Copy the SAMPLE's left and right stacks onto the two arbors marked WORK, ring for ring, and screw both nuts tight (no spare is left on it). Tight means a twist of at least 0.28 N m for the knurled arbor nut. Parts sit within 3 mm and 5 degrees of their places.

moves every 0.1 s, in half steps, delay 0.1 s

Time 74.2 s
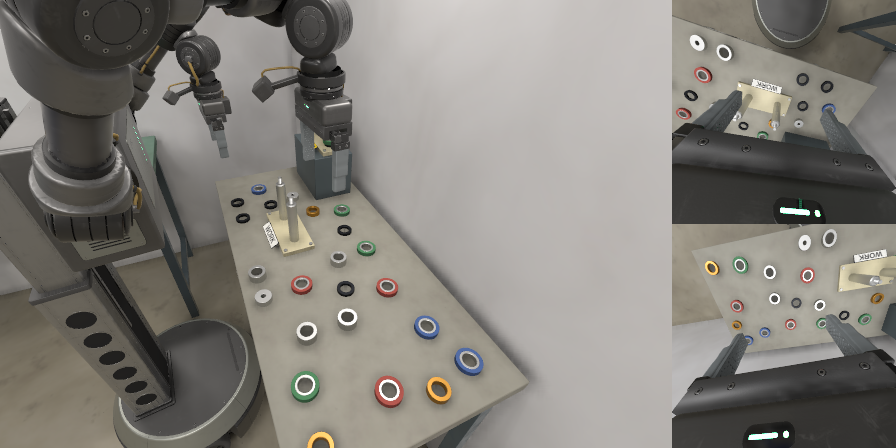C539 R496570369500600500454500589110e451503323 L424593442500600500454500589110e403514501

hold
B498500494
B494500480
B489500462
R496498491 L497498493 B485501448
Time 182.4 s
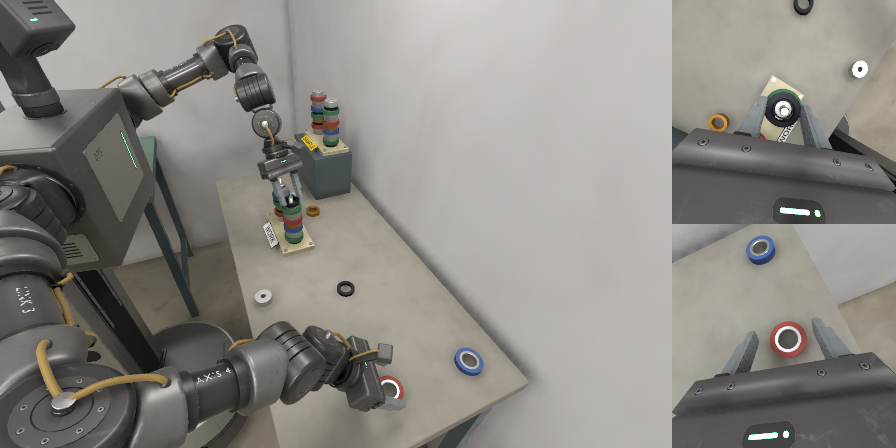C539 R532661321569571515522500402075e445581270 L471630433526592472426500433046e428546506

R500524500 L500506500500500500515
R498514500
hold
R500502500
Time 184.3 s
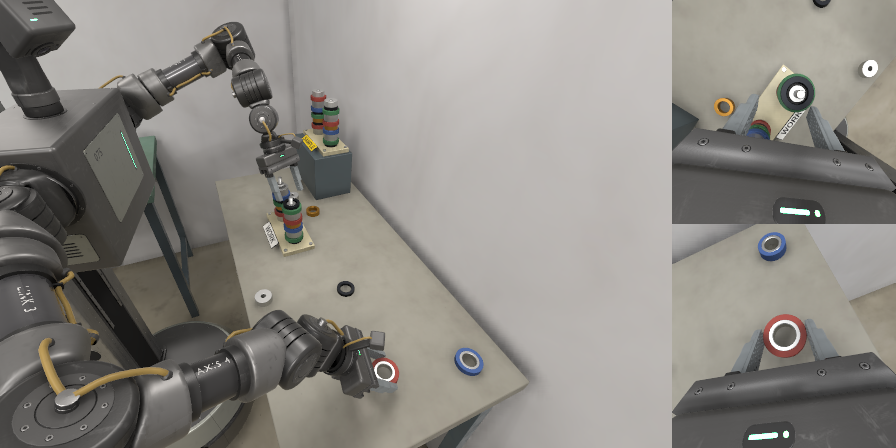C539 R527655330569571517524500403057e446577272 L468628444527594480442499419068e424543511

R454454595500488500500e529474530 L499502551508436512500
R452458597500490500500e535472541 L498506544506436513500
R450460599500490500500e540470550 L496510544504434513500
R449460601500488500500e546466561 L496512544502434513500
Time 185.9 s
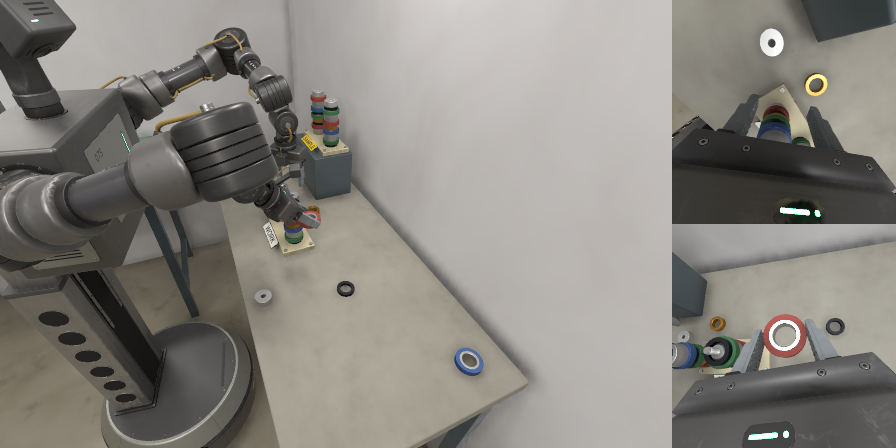C539 R485624412560571537552500415057e468544339 L463640477501600505595500470068e424549515

R447476602500488500500 L492524531496434499500e487520528
R447480600500488500500 L493526529496436499500
R447486600500488500500e466486596 L493526529496436499500e487516524
R447494602500490500500 L495528530498434500500e489510518
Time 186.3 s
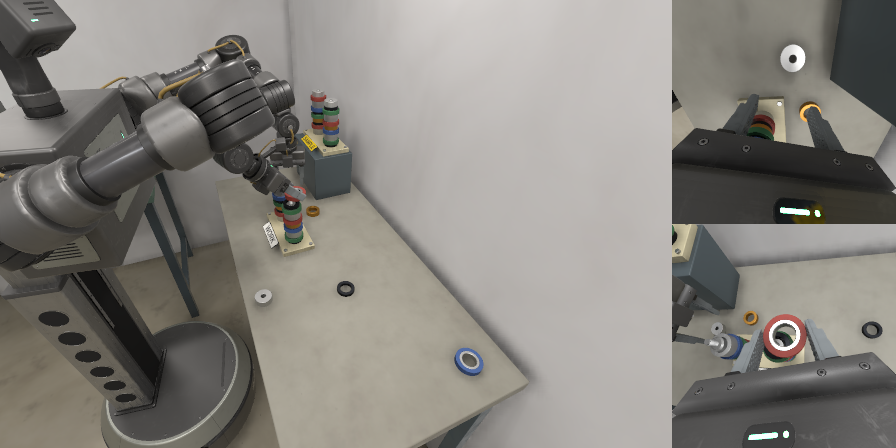C539 R472619436556571542560500420057e461538366 L461647485500600502597500525068e420555523

R447500602502490500500 L497526530498434500500e489514518
R451508593502490500500 L497526530498434500500e488522522
R459516578502490498500 L499526530498436500500
R475520550 L501524527500440500500
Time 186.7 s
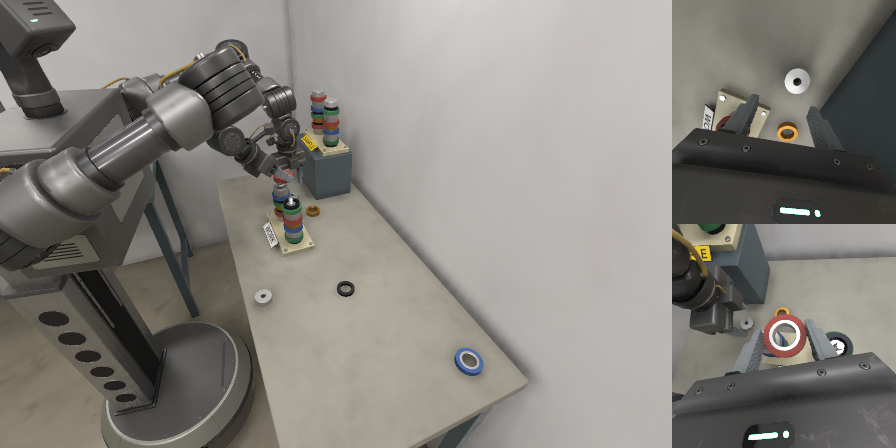C539 R462620457553571546566500425057e454541384 L461652492500600500573500568068e418560528

R488526522500496500500 L502522525500446500500
R495528505 L501516516500460500500
R498526500 L502508511500476498500
R500516498 L501504504500488498500
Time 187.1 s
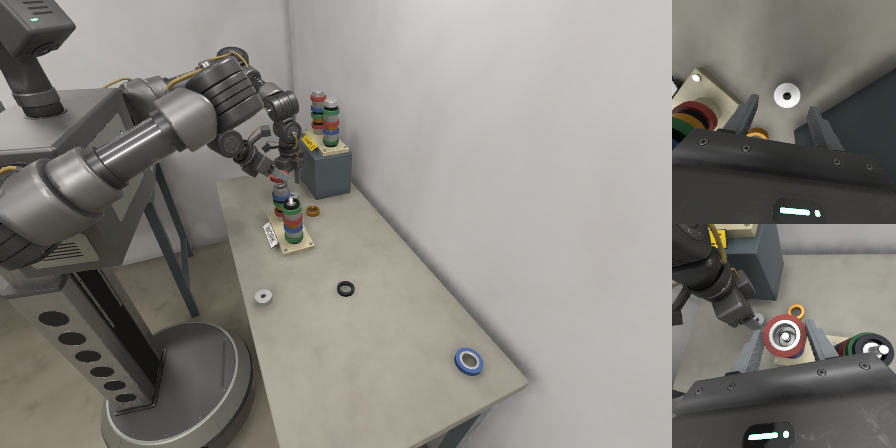C539 R459626463552571548568500427057e454545387 L461657496500600500545500589068e416564530

L500502502500496500500
hold
L500498498
hold
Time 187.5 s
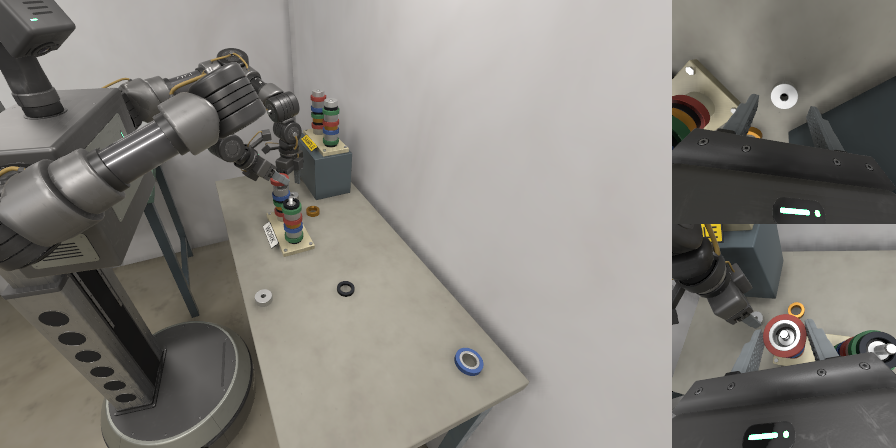C539 R459627462552571548568500426057e454546387 L461657497500600500542500591068e416564530

hold
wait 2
L500498498
hold
hold
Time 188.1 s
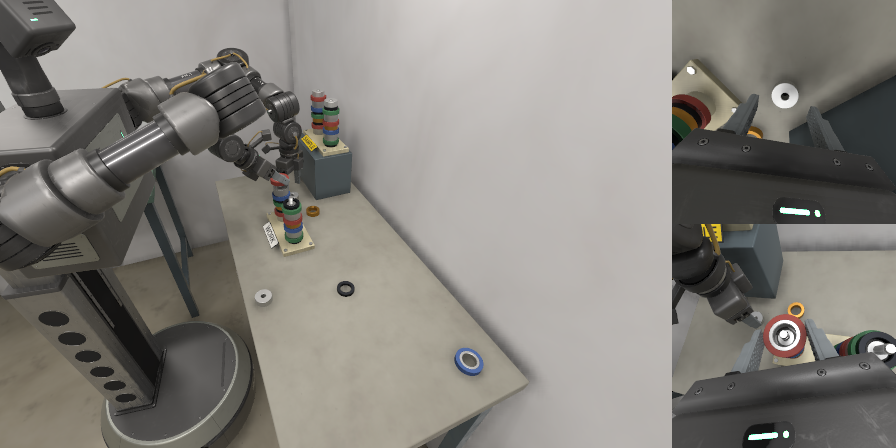C539 R459627462552571548568500426057e454546387 L461657496500600500542500591068e416564530

hold
R500504502 L500516500500500500493
R500508502 L500532500
R500516500 L500542500
R500522500 L500542500e507518495
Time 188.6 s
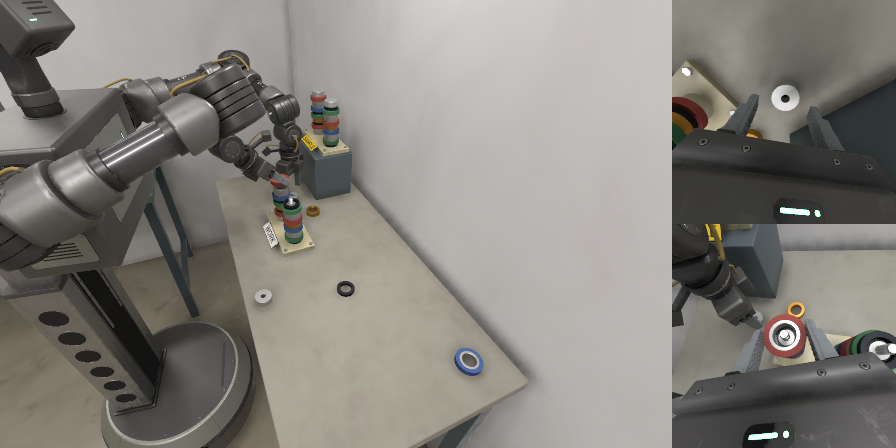C539 R459628463552571548568500426057e454547388 L461661496500600500542500591061e417568530

R500518500 L500534500e507512493
R498510500500500500514 L498522500e502514500
R498502500 L498512500
L500506500
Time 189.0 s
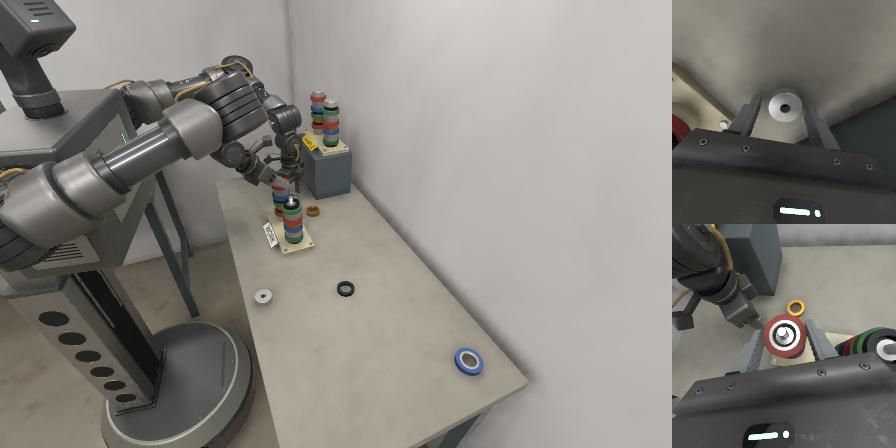C539 R459632463552571548568500426057e455549389 L461667496500600500542500591061e418570529

R500498500 L502504500
hold
hold
L498498500500500500472
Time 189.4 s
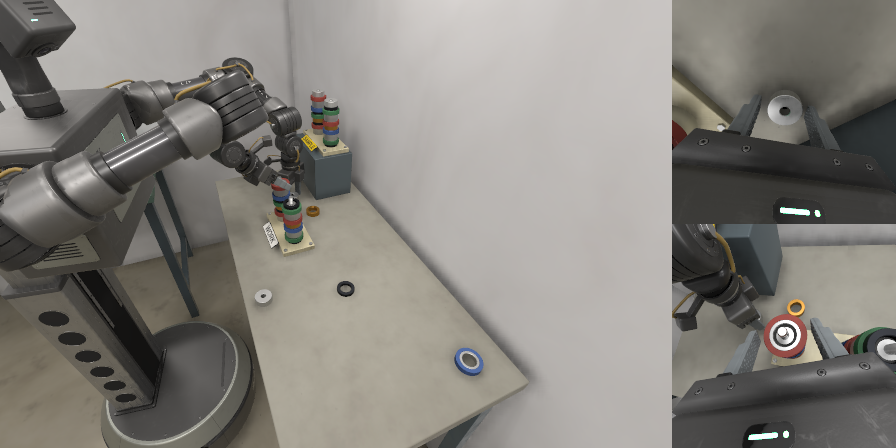C539 R459632463552571548568500426071e455549389 L462669496500600500542500591061e418571529

L498500500
hold
hold
hold
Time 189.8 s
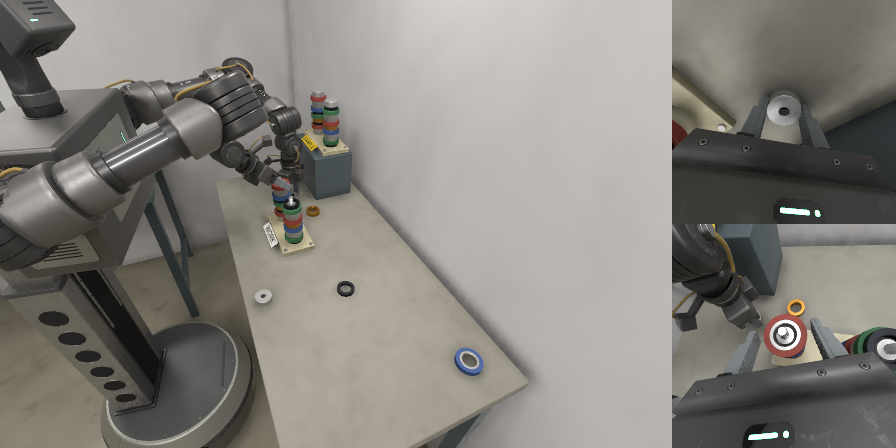C539 R459631463552571548568500426071e455549389 L461669496500600500542500591042e418571529

hold
R493496493
R485492481 L500500500
R475488467498496502500 L500492498
R468490454495488503497 L498480498
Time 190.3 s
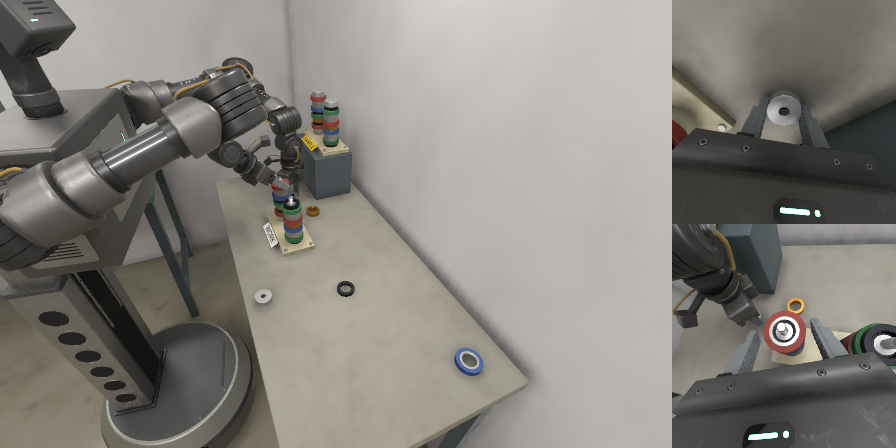C539 R458631461552571548568500426071e454548388 L461669496500600500542500591042e418571529

R467498435490474508500 L497460491500498500500
R468506419485460514500 L497440485500496500500
R476516410481448515500 L494426477502492500500
R482526407477442514500e556532360 L493422470502490500500e496446491
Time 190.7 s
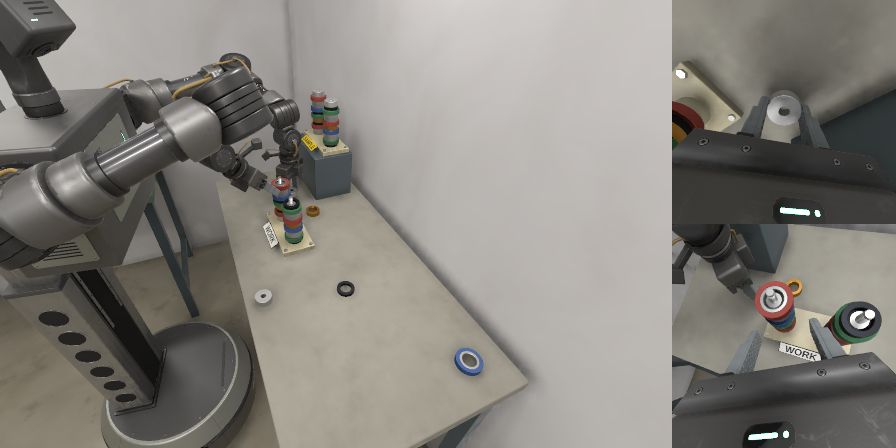C539 R451630448539577551580499440068e461546375 L461661495500600499541500591042e417566530

R488532410473440513500 L492420468500488500500e497430481
R493536413472440509500 L492420468500484502500e495430481
R498538412472438507500 L492422464500484502500e499434473
R504538411473438505500 L493426460500484500500e497432469
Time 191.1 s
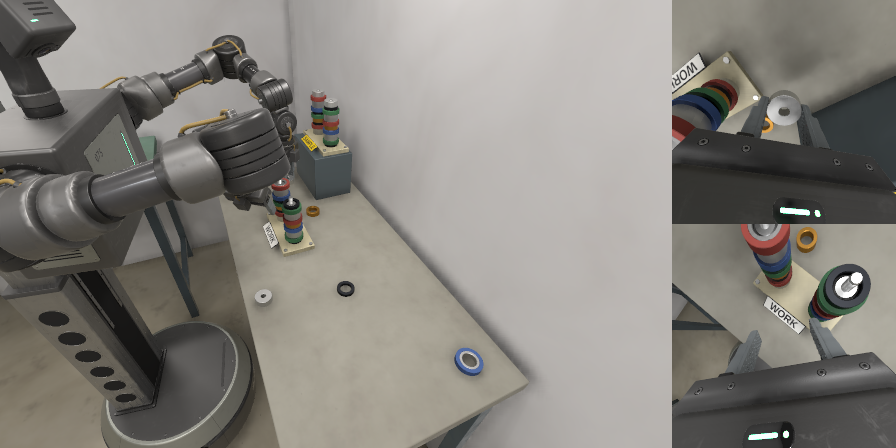C539 R448636429511588546598499478068e470552349 L459644488500600500532500595042e416553527

R510538410473440501500 L496428455500484500500e498438467
R512538411474440497500 L497430451500484502500e500450467
R512538413475440493500 L497442449500486502500e506462467
R516536413475440489500 L499454449500488500500e507460463
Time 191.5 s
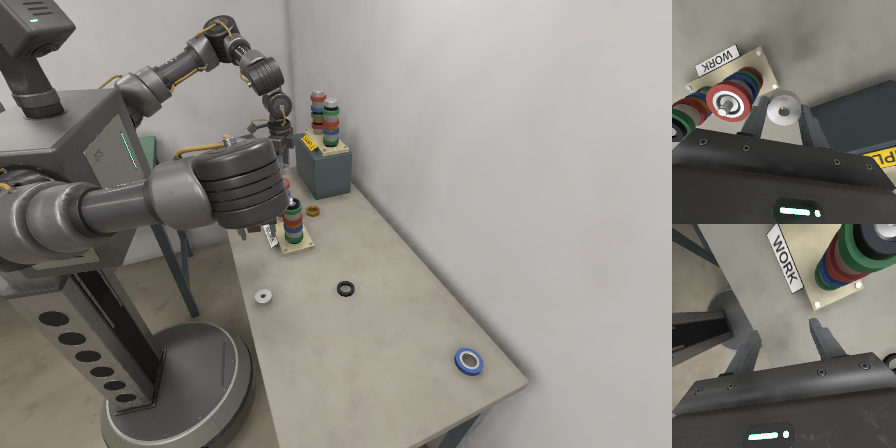C539 R450646407492596526596500529068e471555334 L458627478500600500519500598042e416538518

R518536414476440487500 L501470451498488500500e505462460
R518534412478440486500 L501482451498490500500e509474463
R517530416482444487500 L498496455500492500500
R518526426486448487500 L499504461500492500500
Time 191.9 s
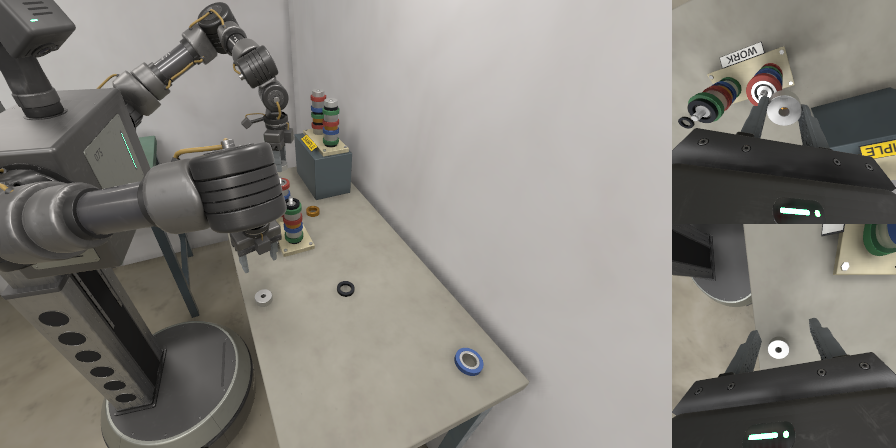C539 R453653389494600507574499568068e471555331 L458621467500600500511500599042e419533510

R512520445492462490500 L499508471
R508512465495476493500 L499506482500496500500
R503504482497488495500 L497504491
hold
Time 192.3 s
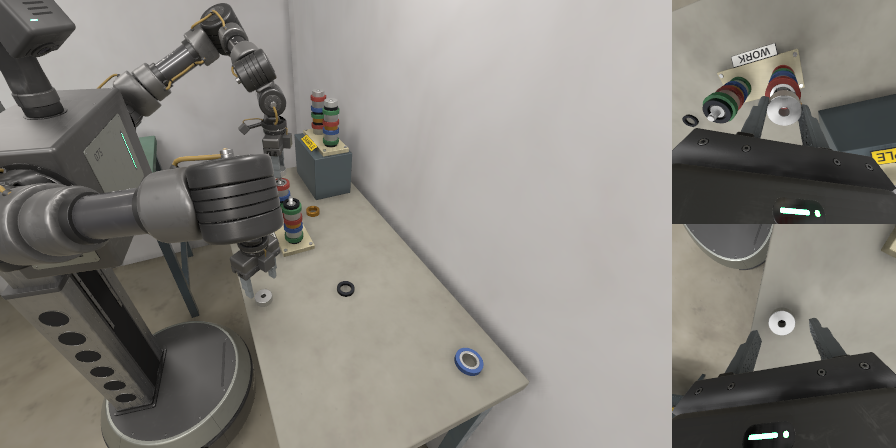C539 R456657378500600500554500584068e471556328 L458622461500600500507500600042e421534507

hold
R500500502
hold
hold
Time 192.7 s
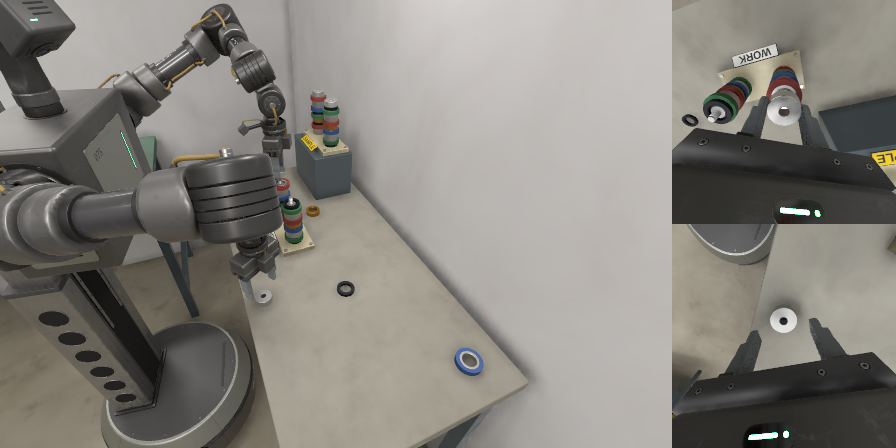C539 R456657378500600500554500584068e471556328 L458623461500600500507500600042e421534507

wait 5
L500500500
L500504500
L502508502
L500510502
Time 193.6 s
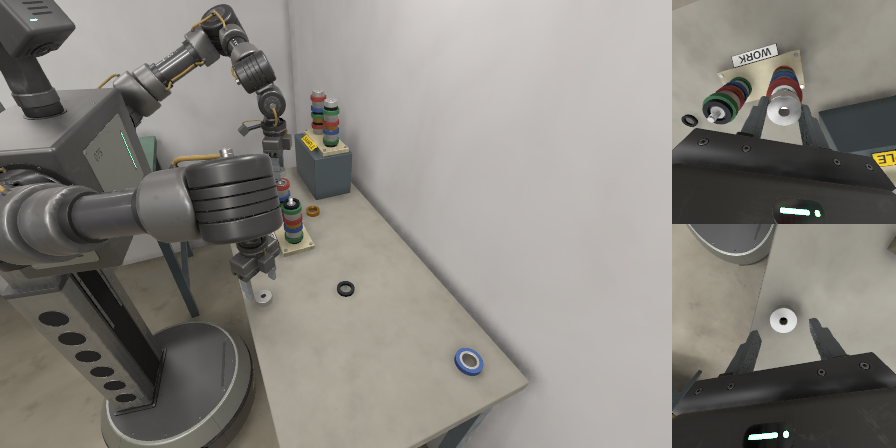C539 R456657378500600500554500584068e471556328 L458623461500600500507500600042e421534507

L500510500
L500510500
L500510500
L500510500
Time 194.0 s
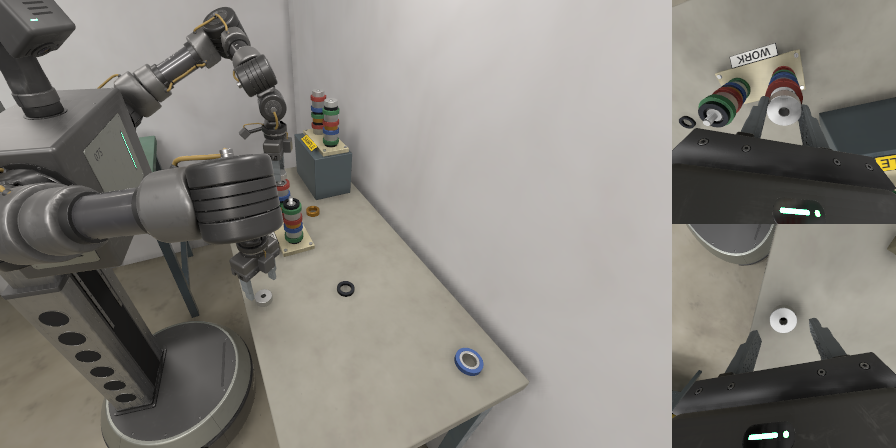C539 R456657378500600500554500584068e471556328 L458626462500600500507500600042e422536508

L500512500
L498512500
L498510500
hold
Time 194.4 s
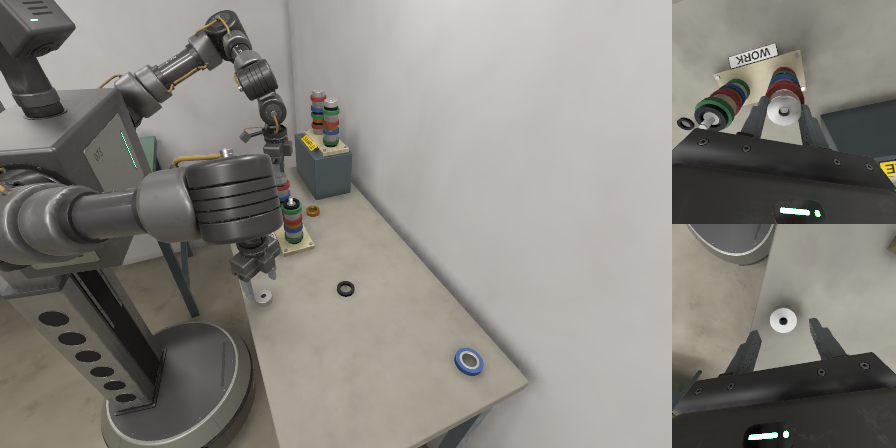C539 R456657378500600500554500584068e471556328 L458628461500600500507500600042e423538508

hold
R500516500500500500493 L500502500500542500506e497490493
R500532498 L500502500500586500500
R500542498 L500502500500610500500
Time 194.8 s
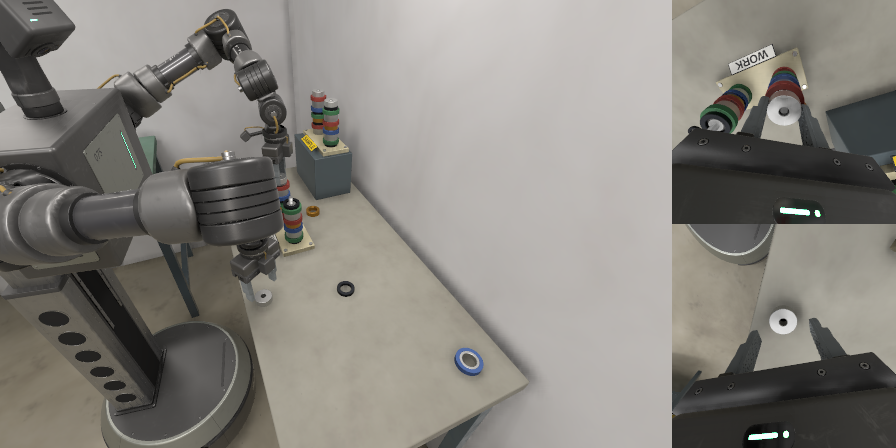C539 R456660378500600500554500584068e472559328 L458628461500600500536500593042e422536507

R500542500 L500502500500618500500
R500534500 L500502502500622500500e496482487
R500524500 L500502502500622500500
R500514500 L500502502500622498500
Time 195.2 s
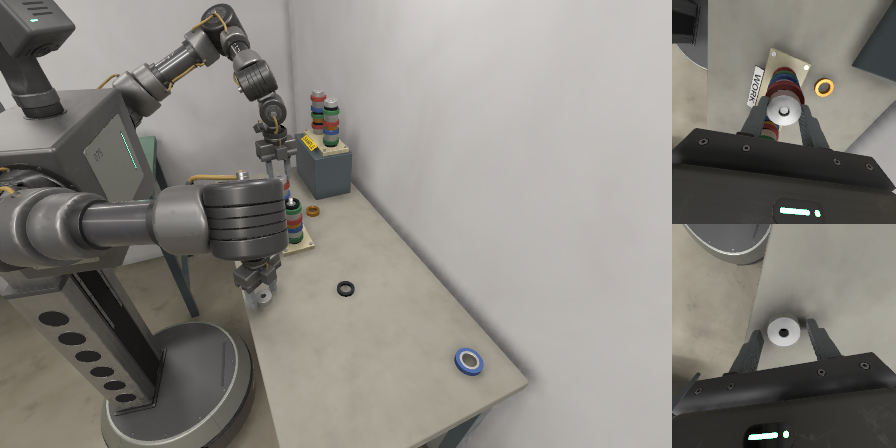C539 R456668377500600500554500584061e473565329 L458628461500600500595500531042e422533505

L500502502500622498500e496484487
R500502502 L502502502500622500500
R500502500500500500472 L502502502500622498500
L502502502500620498500e494482487
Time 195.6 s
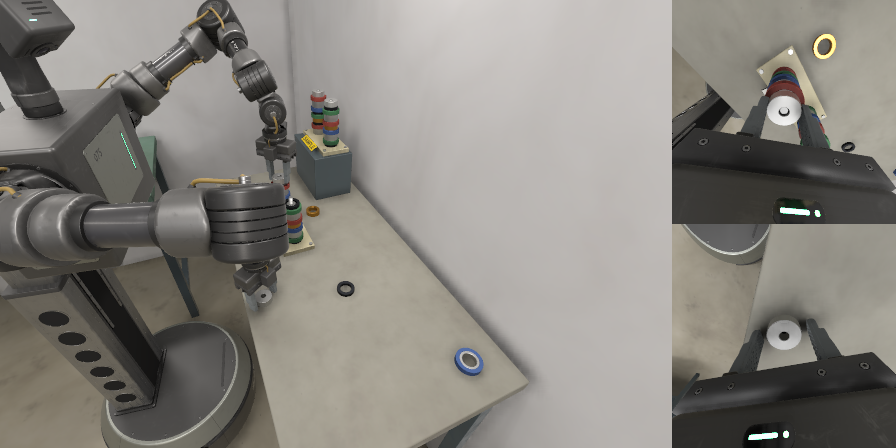C539 R456669377500600500554500584061e473566330 L458628461500600500583500445042e421530503

L502502502500622498500
L502502500500622498500e500498498
L502502500500622498500
L502502500500622500500
